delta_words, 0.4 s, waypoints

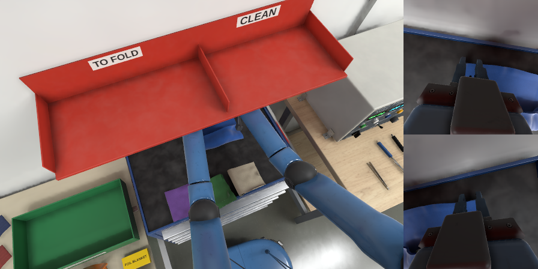R 105 961 614, -18 85 50, 94 0 33, 24. L -94 960 537, -17 84 51, 94 0 33, 24. Base. Camera 991, -2 90 44, 100 2 0

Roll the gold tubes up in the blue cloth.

R left 1 down 9 away 1 tipaway 0 L left 1 down 8 away 1 B500500500
